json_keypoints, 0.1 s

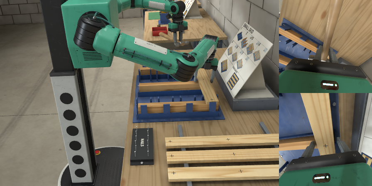R 584 78 77, -13 -1 -99, 99 0 -13, 78. L 477 401 196, 0 0 -100, 91 41 0, 24. Base. Camera 320 -1393 749, -5 89 -45, 100 3 -6
{"right": {"points": [600.2, 78.9, 196.0, 535.9, 77.9, 83.5, 633.0, 77.9, 70.6]}, "left": {"points": [476.5, 400.7, 315.5, 496.8, 410.0, 195.6, 457.0, 392.2, 195.4]}, "base": [0.0, 0.0, 0.000]}

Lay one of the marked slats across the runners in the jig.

{"right": {"points": [599.2, 78.0, 199.1, 535.8, 76.8, 86.1, 633.0, 76.8, 73.9]}, "left": {"points": [475.9, 400.4, 317.3, 485.6, 404.9, 197.4, 467.4, 396.7, 197.3]}}
